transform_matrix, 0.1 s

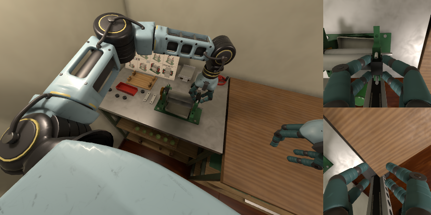R 371 -266 214, 0 0 -100, -51 -86 0, 32, tips 19 -24 131, 19 24 131, -19 24 131, -19 -25 131. L 490 34 158, -1 2 -100, 9 -100 -2, 17, tips 19 15 131, 19 -18 131, -19 -17 131, -19 17 131. Base. Head 29 56. Camera 116 33 558, 49 27 -83, 48 -88 0
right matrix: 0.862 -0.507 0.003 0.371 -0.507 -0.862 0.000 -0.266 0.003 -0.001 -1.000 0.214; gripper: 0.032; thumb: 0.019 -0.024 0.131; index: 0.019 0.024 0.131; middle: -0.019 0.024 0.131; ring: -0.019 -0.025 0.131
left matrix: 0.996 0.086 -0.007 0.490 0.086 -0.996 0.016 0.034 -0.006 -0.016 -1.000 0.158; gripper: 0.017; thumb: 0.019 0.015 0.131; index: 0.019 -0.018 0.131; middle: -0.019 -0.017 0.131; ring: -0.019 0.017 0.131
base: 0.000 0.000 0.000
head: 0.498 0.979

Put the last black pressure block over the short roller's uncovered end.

right matrix: 0.862 -0.507 0.003 0.371 -0.507 -0.862 -0.001 -0.266 0.003 -0.001 -1.000 0.214; thumb: 0.019 -0.025 0.131; middle: -0.019 0.025 0.131
left matrix: 0.996 0.087 -0.006 0.490 0.087 -0.996 0.016 0.035 -0.005 -0.016 -1.000 0.154; gripper: 0.002; thumb: 0.019 0.000 0.125; index: 0.019 0.006 0.119; middle: -0.019 0.007 0.119; ring: -0.019 -0.006 0.120
head: 0.497 0.979
